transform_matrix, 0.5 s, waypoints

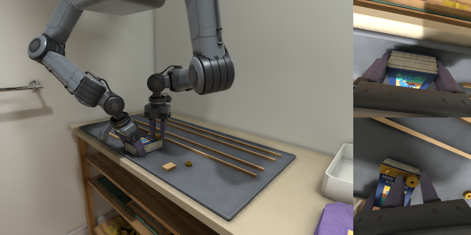R 140 -15 66, 0 0 -100, 51 -86 0, 33. L 44 11 23, 39 -1 -92, 2 100 0, 84. Base. Camera -378 -634 372, 68 68 -28, 71 -71 1
right matrix: 0.861 0.508 -0.001 0.140 0.508 -0.861 -0.004 -0.015 -0.003 0.002 -1.000 0.066; gripper: 0.033
left matrix: -0.920 0.019 0.391 0.044 0.016 1.000 -0.010 0.011 -0.391 -0.003 -0.920 0.023; gripper: 0.084
base: 0.000 0.000 0.000

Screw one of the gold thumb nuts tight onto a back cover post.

right matrix: 0.693 0.721 -0.001 0.140 0.721 -0.693 -0.006 -0.014 -0.005 0.003 -1.000 0.066; gripper: 0.016
left matrix: -0.921 0.020 0.388 0.044 0.017 1.000 -0.011 0.011 -0.388 -0.004 -0.922 0.023; gripper: 0.071
